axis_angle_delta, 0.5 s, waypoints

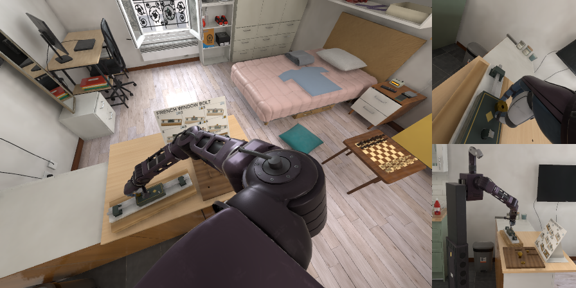R 506 46 111, -1 -1 -100, 58 81 -1, 9, tips 11 25 104, 14 55 105, 5 36 55, -8 34 49, -18 33 45. Base. Head -48 55. Camera 100 -55 809, 38 -43 -82, -74 -67 0

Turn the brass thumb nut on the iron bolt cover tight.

position: 0.0 0.0 0.0; rotation: 0.00 0.00 -1.00 44.7; gripper: 0.0; thumb: 0.6 1.8 -0.6; index: 0.2 -1.8 -0.6; middle: 0.0 0.1 -0.2; ring: 0.0 0.1 -0.1; little: 0.0 0.1 -0.2
base: 0.0 0.0 0.0
